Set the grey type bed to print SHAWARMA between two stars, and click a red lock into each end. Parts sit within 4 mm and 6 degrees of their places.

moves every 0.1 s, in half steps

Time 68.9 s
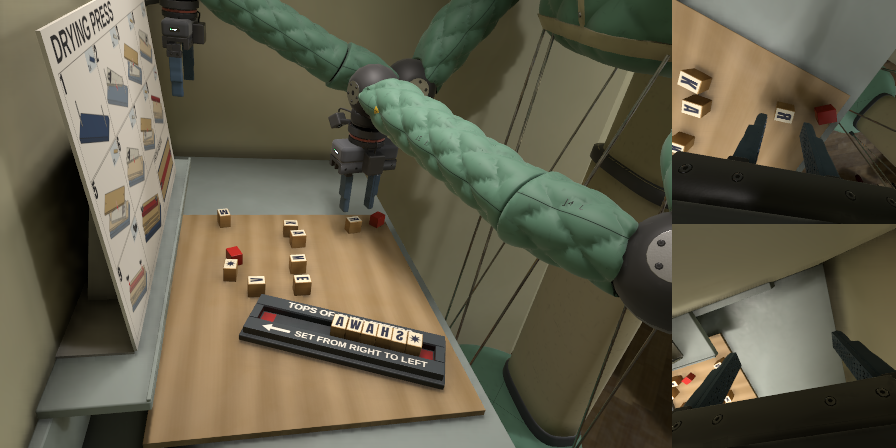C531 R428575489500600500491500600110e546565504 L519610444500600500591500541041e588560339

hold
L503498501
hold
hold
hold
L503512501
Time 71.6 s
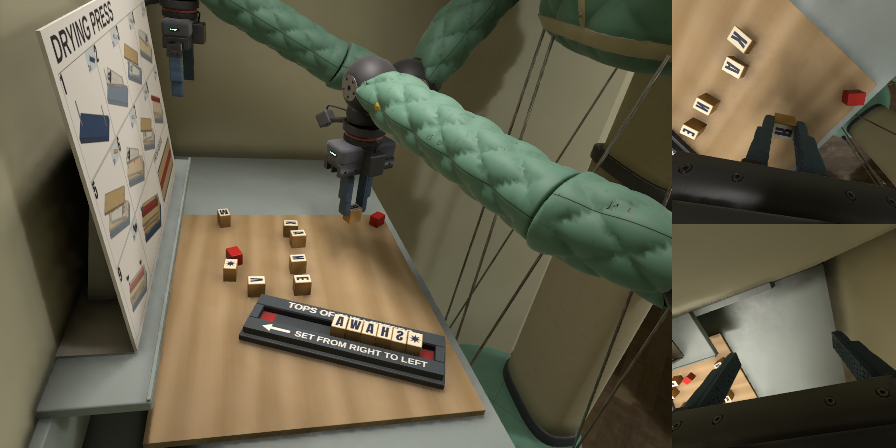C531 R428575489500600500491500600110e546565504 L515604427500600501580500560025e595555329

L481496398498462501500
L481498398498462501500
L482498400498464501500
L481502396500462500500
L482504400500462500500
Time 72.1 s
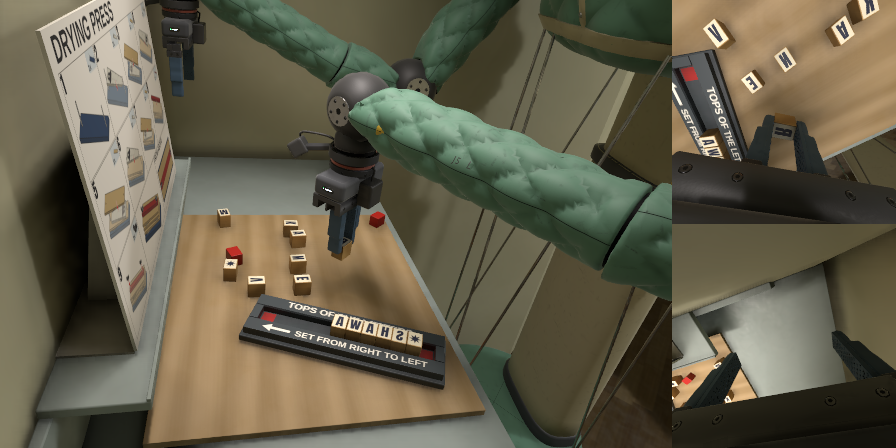C531 R428575489500600500491500600110e546565505 L510604398500600500554500584025e606546316

L482506400498462501500
L482506406498466501500
L485506420500472500500
L488506434500476500500
L493504458498484501500
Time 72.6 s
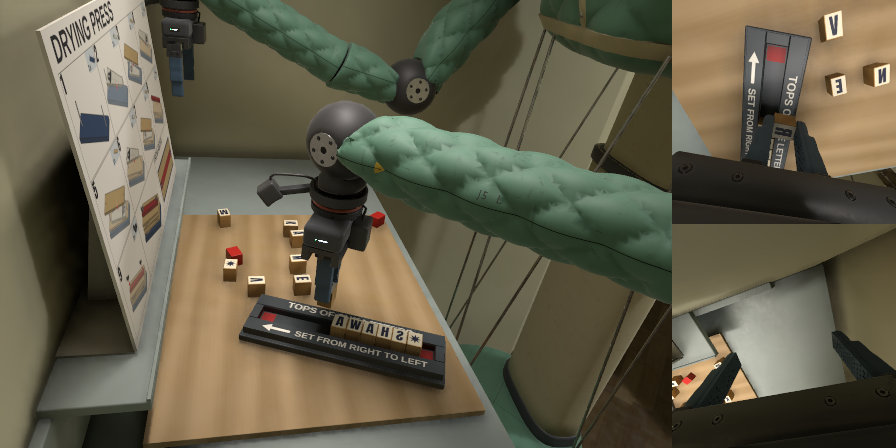C531 R428575489500600500491500600110e546565505 L505607374500600501527499596025e613540310

L497502475498490501500
L501500491
hold
hold
L501508504501498502500
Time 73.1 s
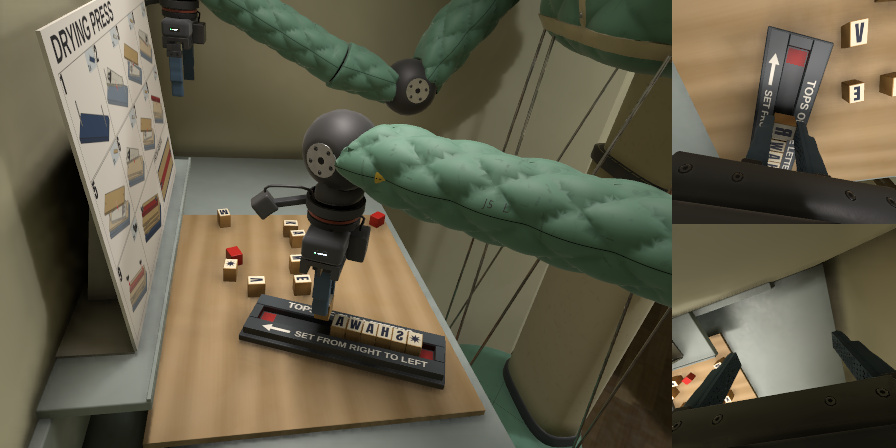C531 R428575489500600500491500600110e546565505 L504607370500600500522500597025e614539309

L503518503
L503522501
L503522501
L505518502
L507514502
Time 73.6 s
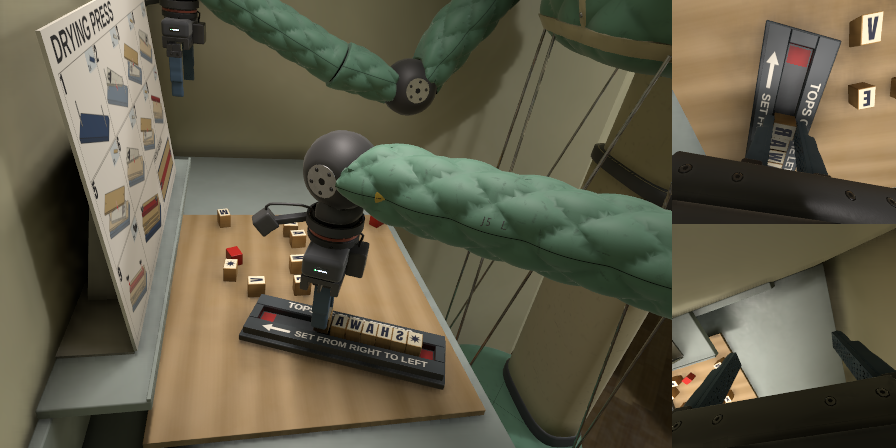C531 R428575489500600500491500600110e546565505 L505613370499600500521500598025e615541310

L507510502
L505506502500500500516
hold
hold
hold
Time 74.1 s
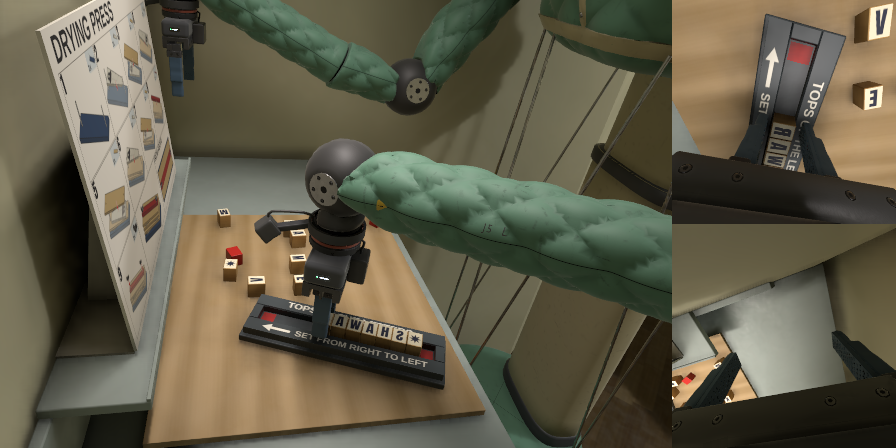C531 R428575489500600500491500600110e546565505 L505616370499600500521500598039e616542311

L503494501
L503486501
L503474501
L500464504500504500500
L494460513500512500500
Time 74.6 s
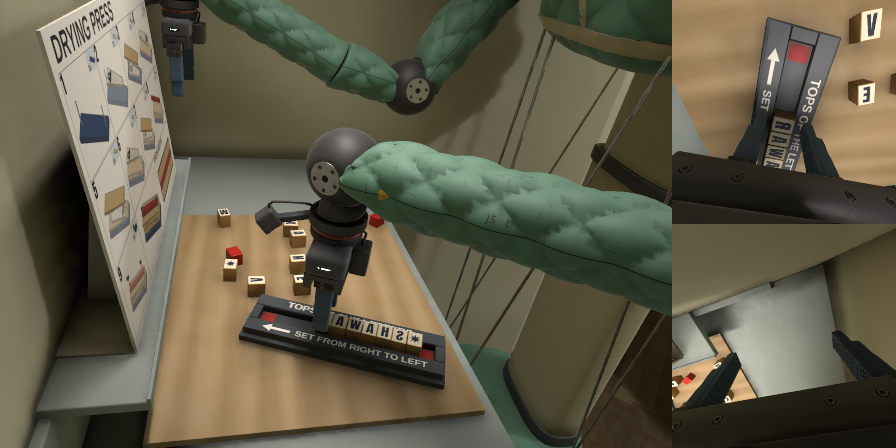C531 R428575489500600500491500600110e546565505 L505611371499600500522500597041e615540309

L485468529499528503500
L474478544499544503500
L463486561497560503500
L456490570497570503500
L452492578495578504500
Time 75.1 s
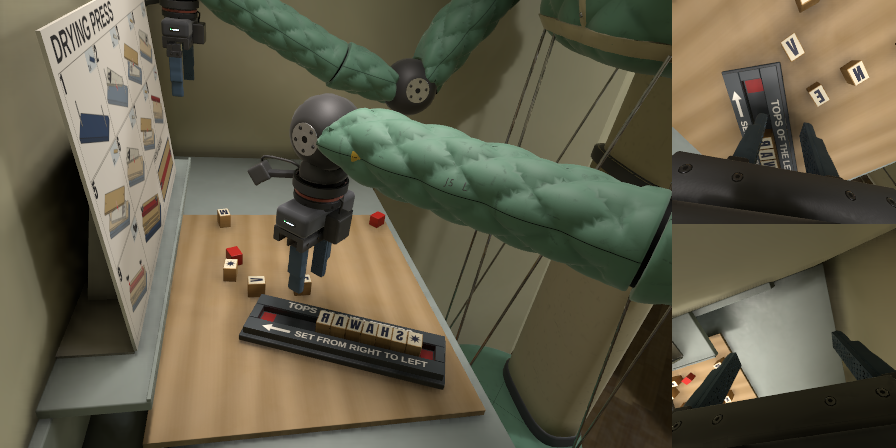C531 R428575489500600500491500600110e546565505 L497606383497600499563502578041e603541313

L452492578494580502500
L454492577494578502500
L454494577494578502500
L453496579494578502500
L452498578494578502500
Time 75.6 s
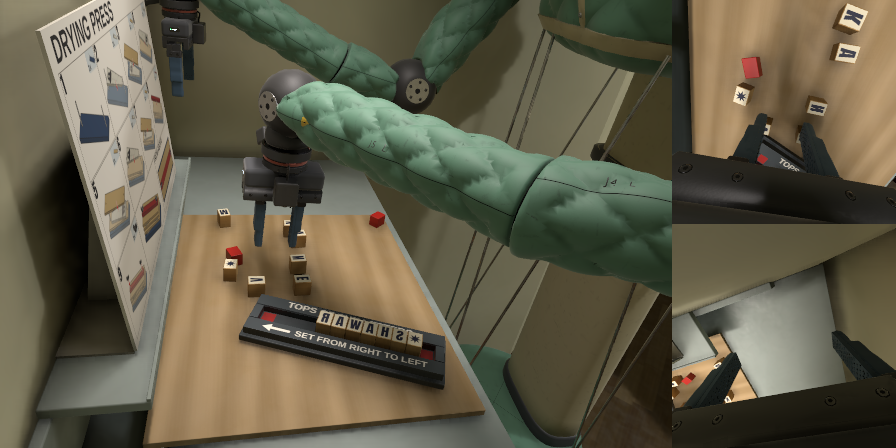C531 R428575489500600500491500600110e546565505 L483606404494600498599506514041e581542322

L453500575493576503500
L454500577493578503500
L454502577492580501500
L455504574492576501500
L453504575492576501500
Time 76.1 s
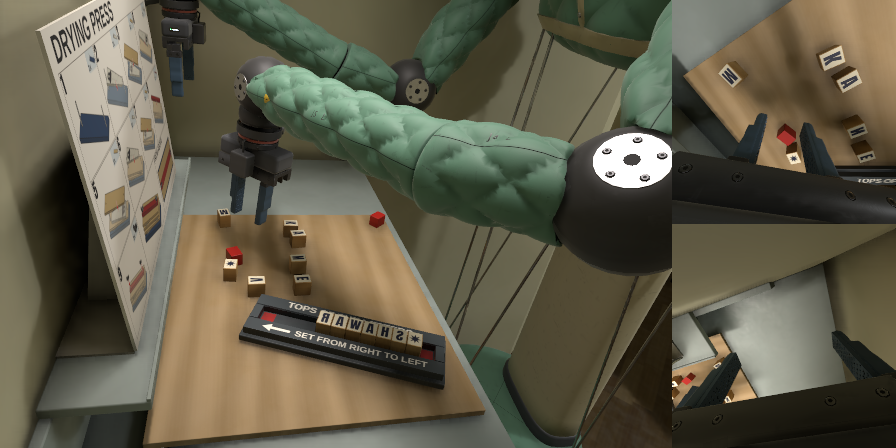C531 R428575489500600500491500600110e546565505 L470607424490599496582506444041e561540334

L457504569490572502500
L464504563492562501500
L472504551494550500500
L481504535496534500500
L489500521496520501500
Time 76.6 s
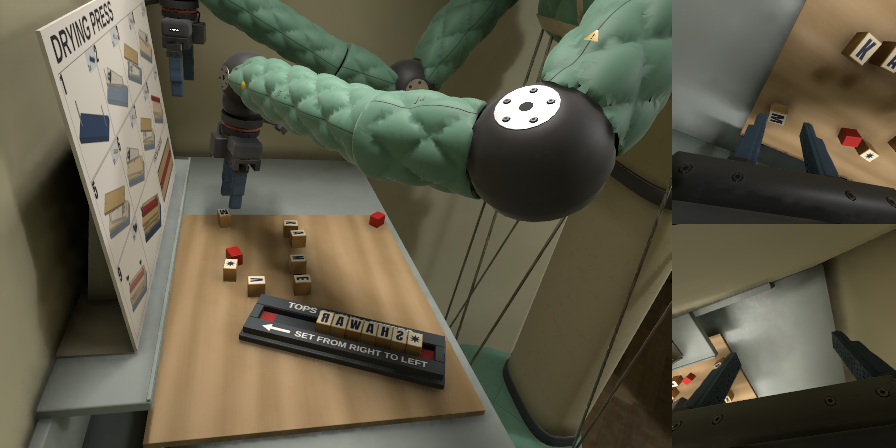C531 R428575489500600500491500600110e546565504 L460609439488599495543500410041e547536345

L497500510498510501500
hold
hold
L501510502
L498524501
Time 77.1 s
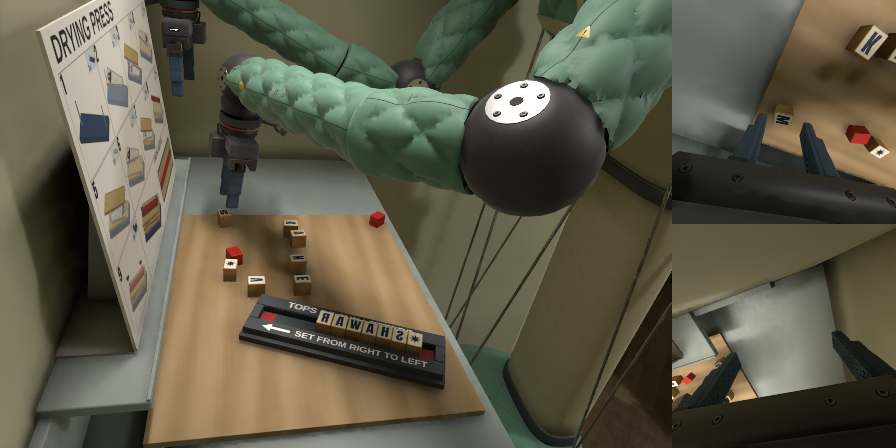C531 R428575489500600500491500600110e546565504 L460611440488599495539500408041e546536346

L498530501
L497528499
L500520500
L500512500501500502460
hold
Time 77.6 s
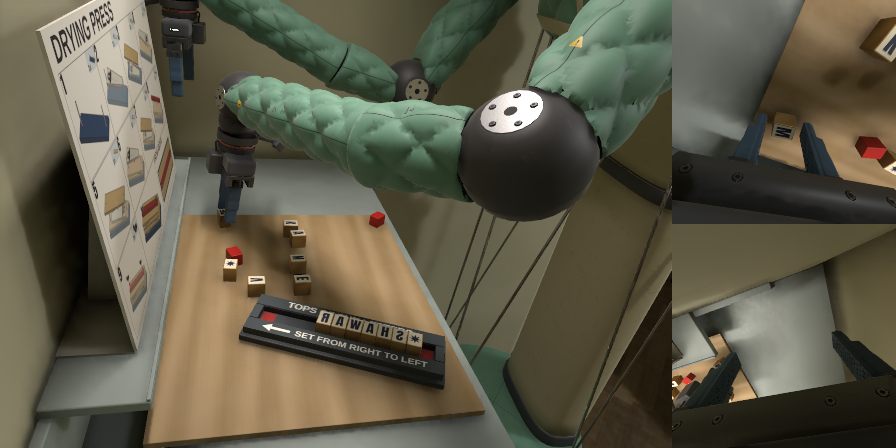C531 R428575489500600500491500600110e546565504 L459618440487599495539500408041e547539348

hold
hold
L501494502
L501484502
L503468501
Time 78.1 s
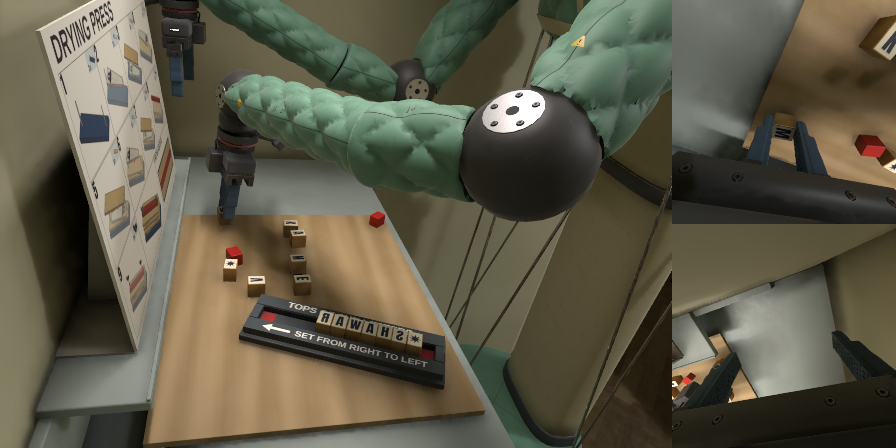C531 R428575489500600500491500600110e546565504 L459617439487599495539500408025e546538348

L505450496500496500500
L509440490502488499500
L518450479503472497500
L527468464505458496500
L535480444505442496500
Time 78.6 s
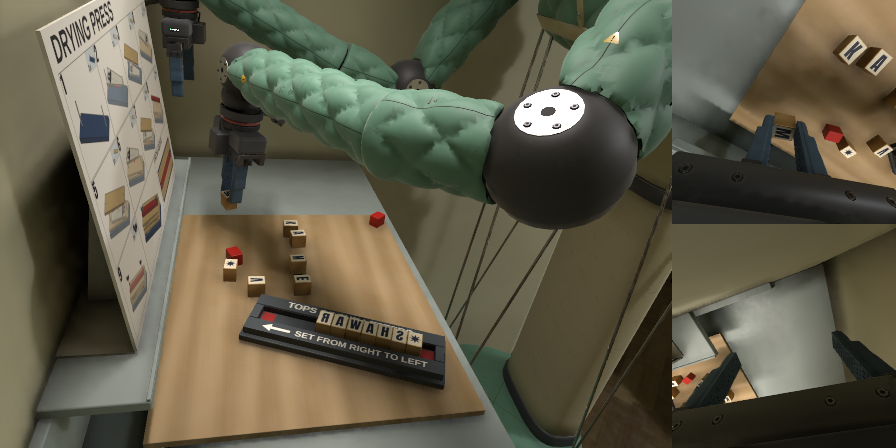C531 R428575489500600500491500600110e546565504 L463605432490599495561502421025e550536341

L542488435507430495500
L545492432507424495500
L546494429505422496500
L544494430503422497500
L546496428502420495500
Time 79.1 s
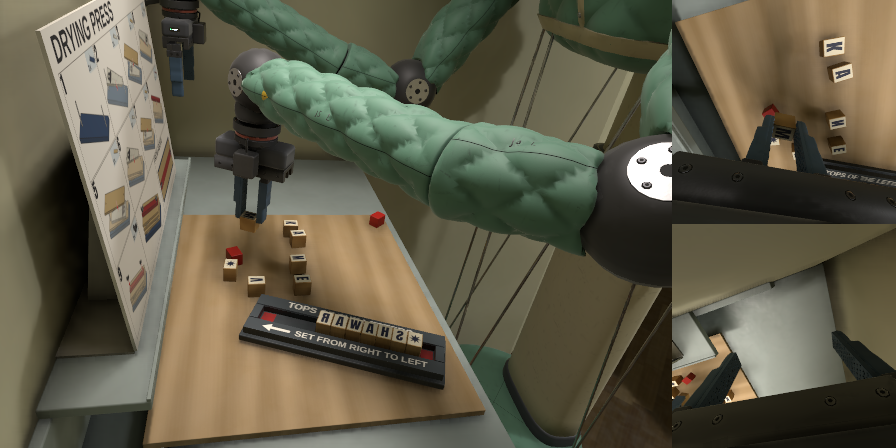C531 R428575489500600500491500600110e546565505 L474603415496600496597502475025e567540330

L544498430500422496500
L546498429500422494500
L546500429498422494500
L544502430498422494500
L544504430496424495500
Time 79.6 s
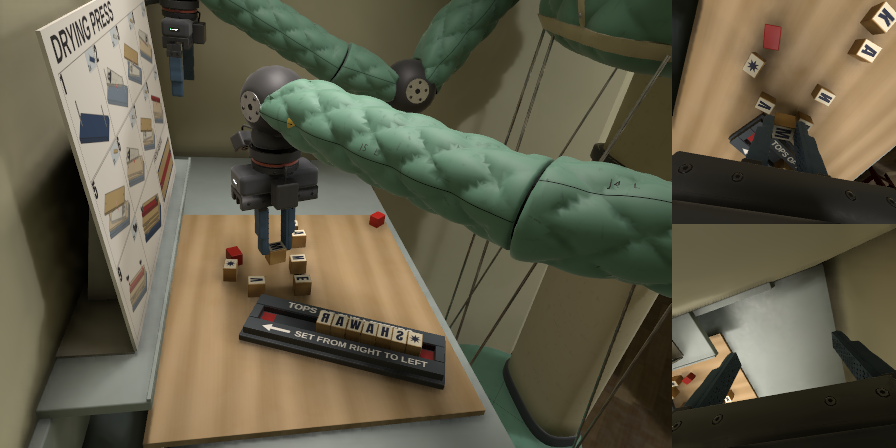C531 R428575489500600500491500600110e546565505 L487604393505600497585497553025e584542321

L544504428496422495500
L543504433494424496500
L542504435493428494500
L539506443493436494500
L530506455494450496500
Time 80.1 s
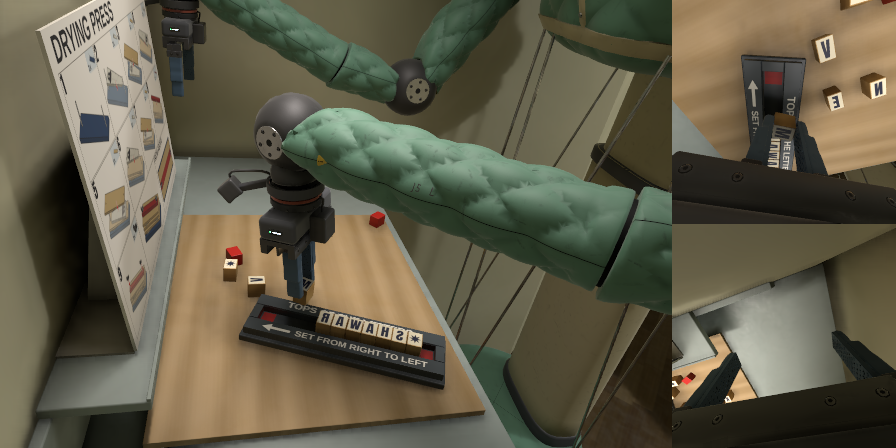C531 R428575489500600500491500600110e546565505 L497606375512599497535498594025e600543315

L519502471495468498500
L513502484496480500500
L507500495497490499500
hold
L501496502
